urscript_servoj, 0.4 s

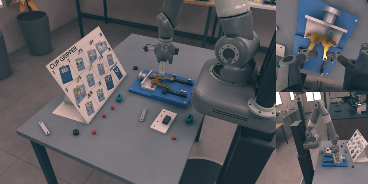R joints 18 21 -9 140 5 24 32, 367 -148 80, 0 2 -100, 25 -97 -2, 23, tips 0 -24 158, 30 121 160, 0 22 160, -30 120 161. Torso joints 830. Base. Camera 62 821 750, 33 -72 -61, -91 -42 0
servoj([0.3149, 0.3653, -0.1558, 2.4352, 0.0957, 0.4200, 0.5608])
rq_move(217)
set_thumb([0.000, -0.024, 0.158])
set_index([0.030, 0.121, 0.160])
set_middle([0.000, 0.022, 0.160])
set_ring([-0.030, 0.120, 0.161])
set_torso([0.830])
set_base([0.000, 0.000, 0.0000])

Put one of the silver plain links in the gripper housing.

servoj([0.1464, 0.2557, -0.0729, 2.5159, -0.0274, 0.4406, 0.4991])
rq_move(218)
set_index([0.030, 0.124, 0.157])
set_ring([-0.030, 0.125, 0.157])
set_base([0.000, 0.000, -0.0001])
